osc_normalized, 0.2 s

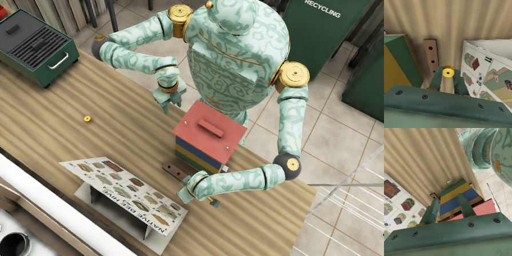R 379 -80 244, 0 13 -99, -94 33 4, 46. L 575 125 99, -6 -26 -96, 97 -25 1, 25. Base. Camera 853 245 1175, -42 -21 -88, -55 83 7

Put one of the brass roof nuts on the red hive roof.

[-0.004, 0.000, 0.156, -0.002, -0.011, 0.002, 0.16, -0.002, 0.001, 0.157, 0.000, 0.000, 0.000, 0.69, 0.000, 0.000, 0.000]
